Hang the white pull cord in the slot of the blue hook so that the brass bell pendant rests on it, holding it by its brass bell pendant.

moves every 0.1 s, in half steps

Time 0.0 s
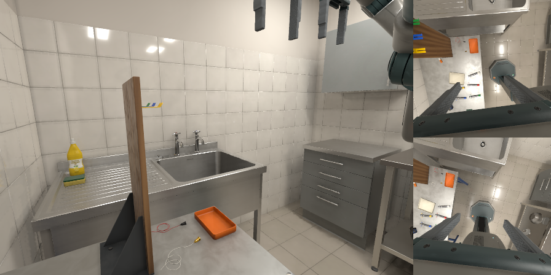C511 R618447440500600500583500556128e691396482 L550458384500600500583500556128e560410302

R504498500 L504498500500500500497
L500510496500496500500
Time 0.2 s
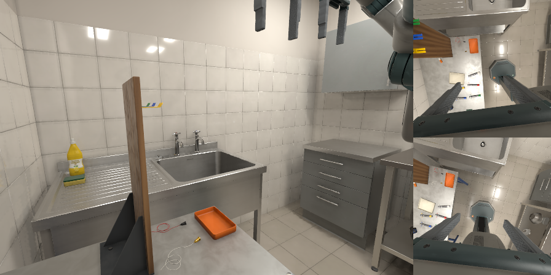C511 R618447440500600500583500556128e691396482 L550458384500600500583500556125e560410302

L492528490500490502494
L480556480500480502500
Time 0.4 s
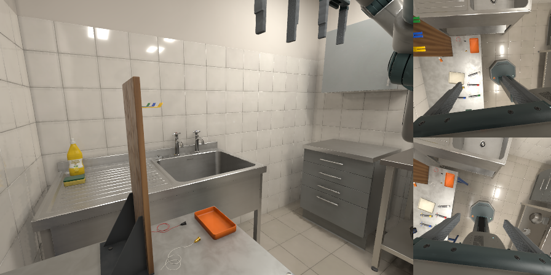C511 R618447440500600500583500556128e691396482 L549460384500600500581500558119e559411302

L468582472500470504494
L458602466502462504500e476556462
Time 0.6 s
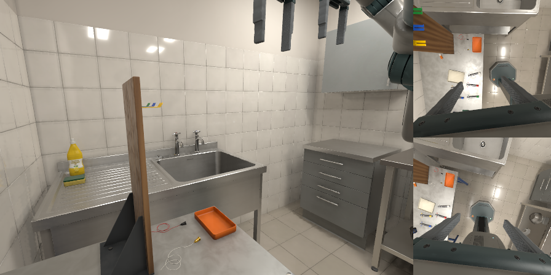C511 R618447440500600500583500556128e691396482 L546466382499600500577501564113e557414299

L454612462502460506493
L454616462500458506500
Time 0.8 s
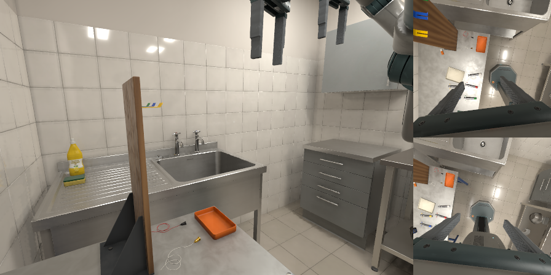C511 R618447440500600500583500556128e691396482 L541479378498600501566501575106e556420295

L456616462500458506494e478564466
L454618464500456506500e480560470
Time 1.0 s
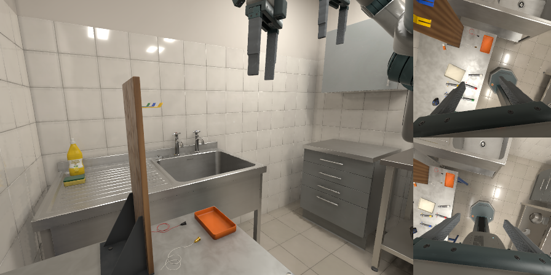C511 R618447440500600500583500556128e691396482 L538486376497600500559502581100e553425292

L454618466500456508493e484556472
L454618468500458508500e484548478
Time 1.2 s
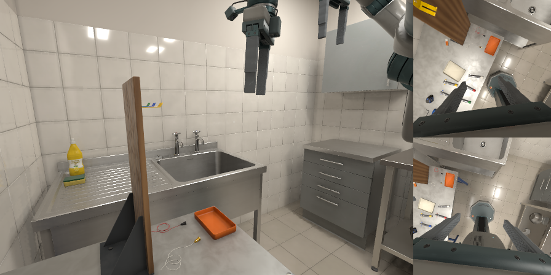C511 R618447440500600500583500556128e691397482 L533497373495600500547502588093e552430289

L454618470500458506494e484540486
L452620472500458506500e482534494
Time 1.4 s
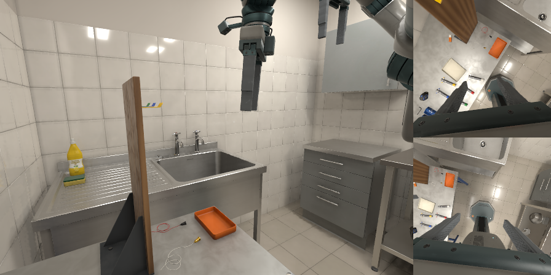C511 R618447440500600500583500556128e691396482 L528510370494600499533503594087e551434288

L452622476500456506493
L452622482500458508500
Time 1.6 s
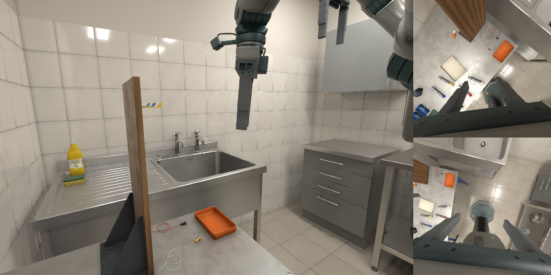C511 R618447440500600500583500556128e691396482 L524520368493600498521503598080e549437288

L452622488500458508494
L452622496500458508500
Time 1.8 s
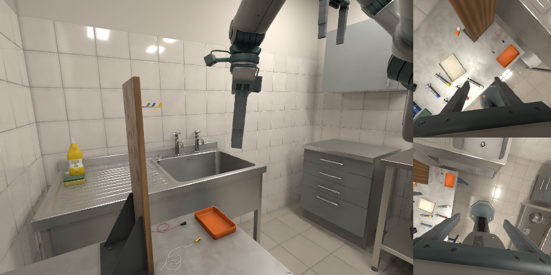C511 R618447440500600500583500556128e691396482 L519531367491600497509504600074e546440289

L452622502500456506494
L452622510502456506500
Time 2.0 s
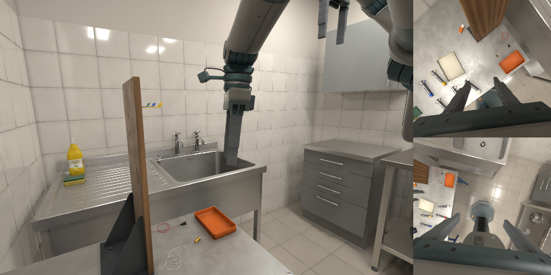C511 R618447440500600500583500556128e691396482 L515541367490599496496504600068e542445291

L454622518502456508493
L454620528502458508500
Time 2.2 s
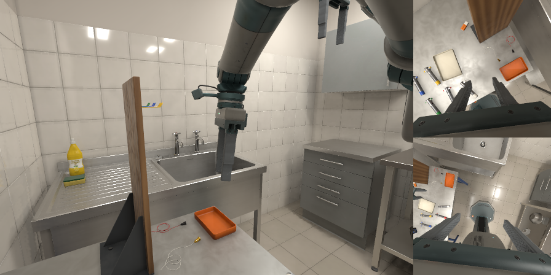C511 R618447440500600500583500556128e691396482 L512549368490599495486503599061e537453294

L456618538500458508494
L458614550500456506500
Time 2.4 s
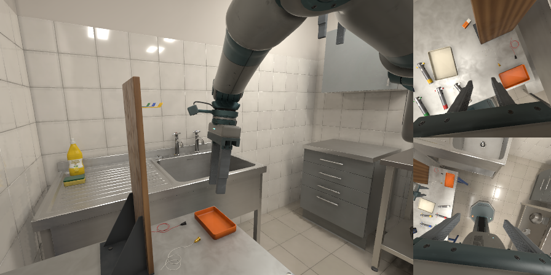C511 R618447440500600500583500556128e691396482 L508560371488599494474503597055e532465297

L460610560500456506493
L462608566500456508500
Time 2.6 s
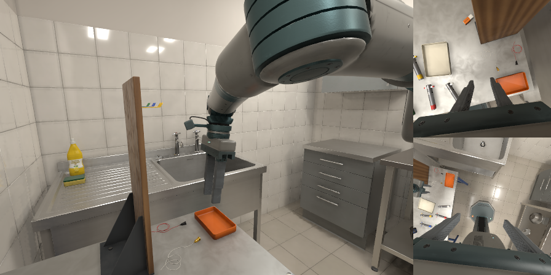C511 R618447440500600500583500556128e691396482 L505570376488599492462503592048e528482300

L464606570500456508497
L466606568500460508500
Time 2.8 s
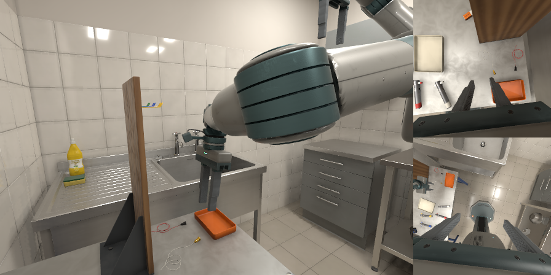C511 R618447440500600500583500556128e691396482 L500581383488599490447502585045e527500306

L466606566500468506500
L470600556500478506500
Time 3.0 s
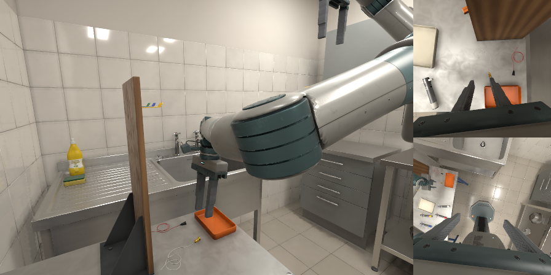C511 R618447440500600500583500556128e691396482 L498588388488599489441501581045e527513313

L476590544
L484572528
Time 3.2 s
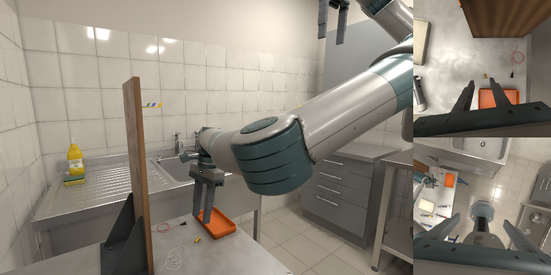C511 R618447441500600500583500556128e691396482 L495598393487598489437501578045e528521318

L490554514
L496534504
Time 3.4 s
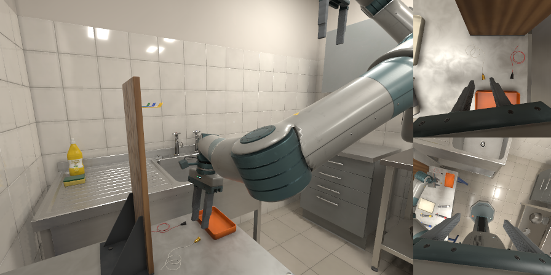C511 R618447440500600500583500556128e691396482 L494603394487598489437500578045e528524321

hold
L502504500
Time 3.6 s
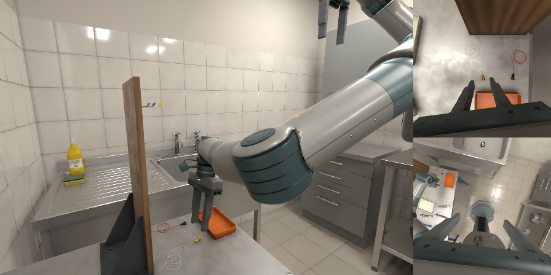C511 R618447440500600500583500556128e691396482 L494604394486598489437500578045e529526321

hold
hold
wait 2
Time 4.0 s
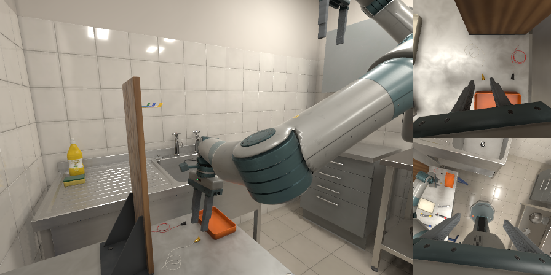C511 R618447440500600500583500556128e691396482 L494605394486598489437500578045e529526321

hold
L504494498
hold
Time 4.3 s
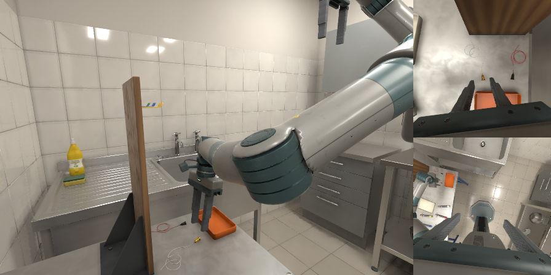C511 R618447440500600500583500556128e691396482 L494604394486598489437500578045e529526321

hold
hold
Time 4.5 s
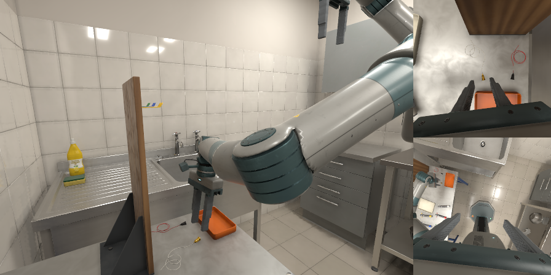C511 R618447440500600500583500556128e691396482 L494604394486598489437500578045e529525321

L502500500500500500492
L500516500500498500500
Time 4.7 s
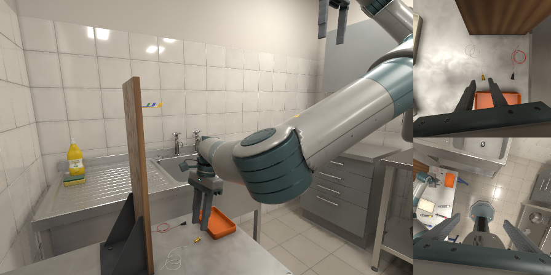C511 R618447440500600500583500556128e691396482 L494604394486598489437500578037e529525321

L498536500500494500494
L496550500
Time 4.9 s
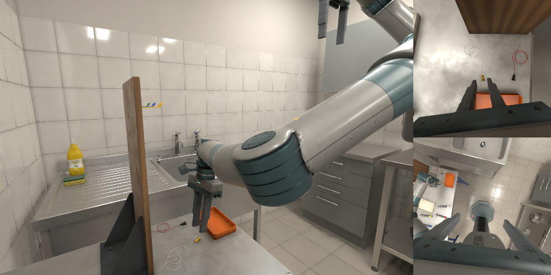C511 R618447440500600500583500556128e691396482 L494608394487598489436500577031e529527322

L494554498500494500500
L496548498
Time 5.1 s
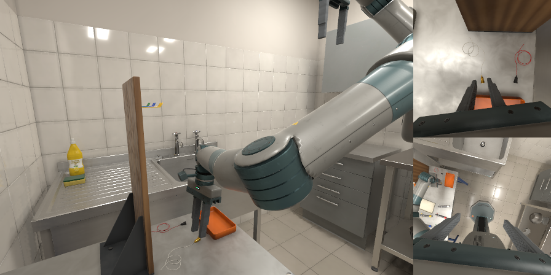C511 R618447440500600500583500556128e691396482 L493613394487598488435500576031e530529323

L498540498
L500526498
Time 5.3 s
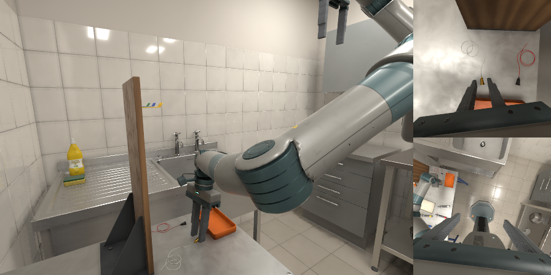C511 R618447440500600500583500556128e691396482 L493616394487598488434501575031e531531324

hold
hold
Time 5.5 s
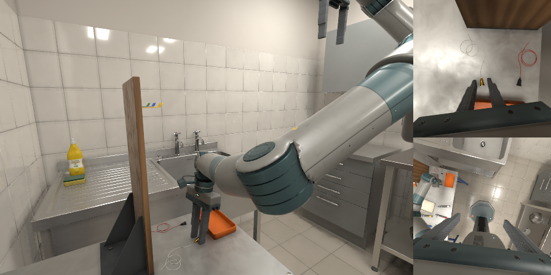C511 R618447440500600500583500556128e691396482 L493617394487598488434500575031e531532324

hold
L504498500500500500469
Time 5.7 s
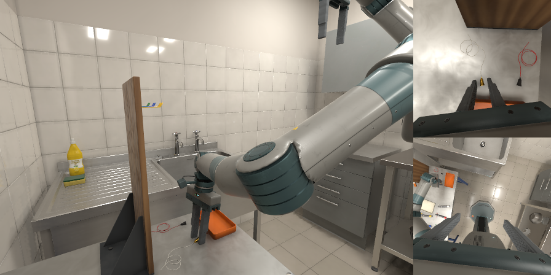C511 R618447440500600500583500556128e691396482 L493618394487598488434500575031e531532324

hold
hold
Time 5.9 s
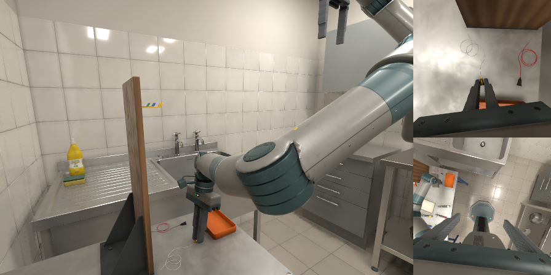C511 R618447440500600500583500556128e691396482 L493618394487598488434500575013e531532324

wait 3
L502478498
L502456498
